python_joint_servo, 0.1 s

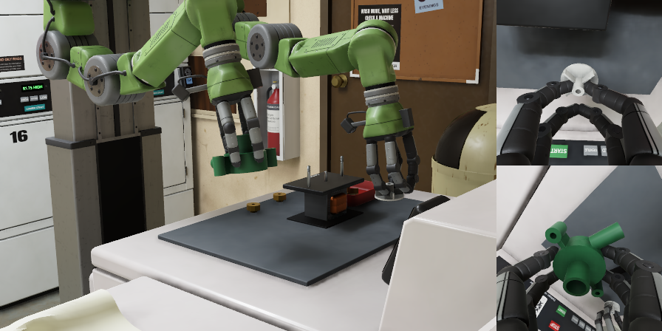R joints 2 -11 75 59 50 -134 -91, 565 -216 157, 29 -1 -96, -72 65 -23, 53, tips 18 -33 146, 18 35 146, -18 34 146, -18 -34 146. L joints -16 36 35 27 144 103 75, 696 42 76, 23 1 -97, -3 100 0, 7, tips 19 10 144, 18 -12 145, -18 -4 145, -18 4 145. Torso joints 794. Base. Camera 1282 -985 378, -66 72 -22, 74 68 -2
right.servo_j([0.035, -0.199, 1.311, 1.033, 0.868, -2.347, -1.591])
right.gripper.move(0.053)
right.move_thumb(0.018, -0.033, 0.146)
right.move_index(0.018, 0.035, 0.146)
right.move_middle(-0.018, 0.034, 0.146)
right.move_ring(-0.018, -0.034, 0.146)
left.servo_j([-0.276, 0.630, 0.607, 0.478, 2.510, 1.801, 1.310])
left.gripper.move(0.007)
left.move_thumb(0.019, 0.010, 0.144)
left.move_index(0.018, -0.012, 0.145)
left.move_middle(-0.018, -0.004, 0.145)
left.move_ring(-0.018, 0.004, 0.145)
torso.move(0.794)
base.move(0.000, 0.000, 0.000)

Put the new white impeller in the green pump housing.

right.servo_j([0.035, -0.202, 1.314, 1.035, 0.870, -2.349, -1.590])
right.gripper.move(0.038)
right.move_thumb(0.018, -0.017, 0.143)
right.move_index(0.019, 0.009, 0.139)
right.move_middle(-0.017, 0.009, 0.140)
right.move_ring(-0.017, -0.009, 0.140)
left.servo_j([-0.306, 0.494, 0.790, 0.554, 2.411, 1.974, 1.339])
left.gripper.move(0.000)
left.move_thumb(0.018, -0.029, 0.114)
left.move_index(0.018, 0.042, 0.092)
left.move_middle(-0.018, 0.047, 0.086)
left.move_ring(-0.018, -0.047, 0.086)
